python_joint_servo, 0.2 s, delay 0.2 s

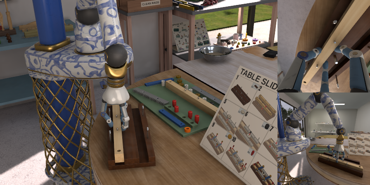R joints 44 46 -1 105 -7 30 -71, 368 -327 822, -7 -3 -100, 84 53 -7, 45, tips 0 -15 149, 30 24 146, -30 24 146. Torso joints 569. Base. Camera 937 -1207 1426, -43 80 -42, 89 45 -4
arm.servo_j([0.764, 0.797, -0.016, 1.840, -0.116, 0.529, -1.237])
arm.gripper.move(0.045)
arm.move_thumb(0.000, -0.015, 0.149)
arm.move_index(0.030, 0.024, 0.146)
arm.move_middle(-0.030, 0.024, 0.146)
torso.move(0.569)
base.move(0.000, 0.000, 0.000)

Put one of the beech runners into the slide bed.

arm.servo_j([0.765, 0.808, -0.017, 1.841, -0.117, 0.518, -1.237])
arm.gripper.move(0.029)
arm.move_thumb(0.000, -0.002, 0.144)
arm.move_index(0.030, 0.016, 0.146)
arm.move_middle(-0.029, 0.016, 0.146)
